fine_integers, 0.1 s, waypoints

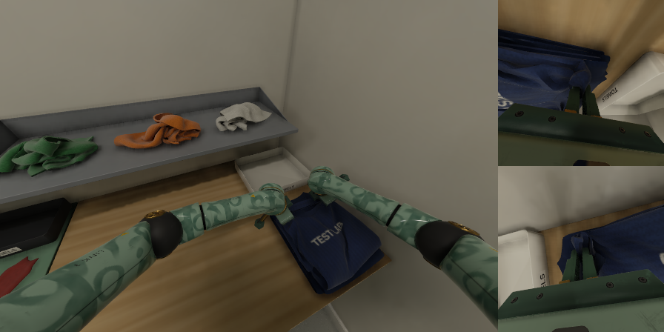R 596 -312 76, 38 -35 -86, -87 -46 -19, 8. L 516 -139 78, 37 -36 -86, 87 46 18, 7. Base. Head 0 40. Camera 132 -1 640, 77 0 -64, 0 -100 0
59650,-31237,7618,24749,-15791,8012,783,51596,-13892,7791,14034,22002,-1443,714,0,0,0,-9,6994

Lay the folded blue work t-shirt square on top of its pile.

57812,-32988,7485,24285,-16256,7945,547,50646,-15444,7749,14241,21835,-1461,462,505,-377,391,-41,6997
